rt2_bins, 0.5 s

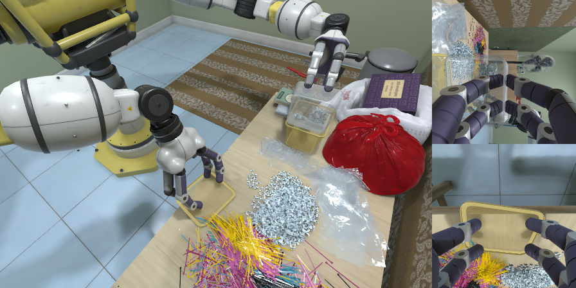R 787 -154 437, 34 1 -94, -5 100 -1, 86, tips 30 -56 234, 29 55 234, -29 56 235, -29 -56 235. L 952 255 663, 23 -97 -12, 2 -12 99, 0, tips 29 11 233, 29 -10 233, -29 -10 233, -29 10 233. Camera 1078 -365 1080, -45 46 -77, 78 63 -7

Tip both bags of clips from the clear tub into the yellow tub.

0 109 127 128 128 128 128 143 128 128 128 128 129 128 128 128 128 128 128 128 124 156 121 73 122 130 255 128 128 128 128 128 128 128 128 128 128 128 128
